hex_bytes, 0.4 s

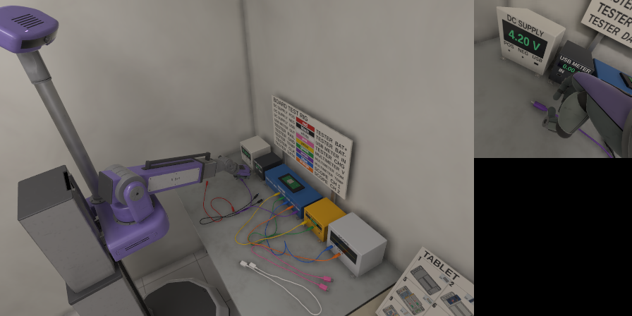R -96 1063 1324, -13 96 26, 90 0 44, 4, tips 17 31 104, 18 64 105, 6 37 87, -9 31 78, -18 32 70. Base. Camera 1098, -7 57 82, 99 12 0

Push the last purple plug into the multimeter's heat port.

8518039587EF7FB821EF4800800800800812800800800800800800800800800800800800800
